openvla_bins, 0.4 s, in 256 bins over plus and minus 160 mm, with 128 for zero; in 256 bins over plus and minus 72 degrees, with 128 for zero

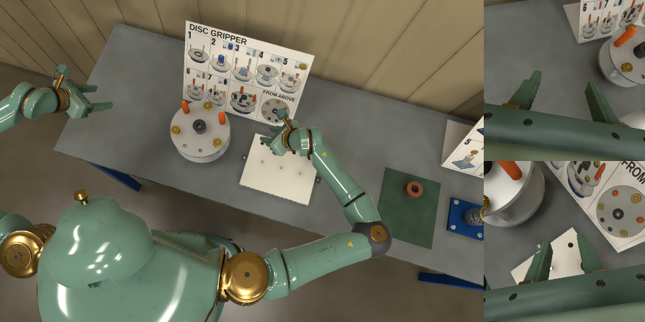R 87 -87 1080, -46 -17 87, 67 -72 21, 38. L -423 -191 986, 46 -22 86, 69 70 -19, 66. Base. Camera 2007, 1 -28 -96

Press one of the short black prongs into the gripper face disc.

170 152 159 128 128 128 87 128 128 128 128 128 128 152 128 128 128
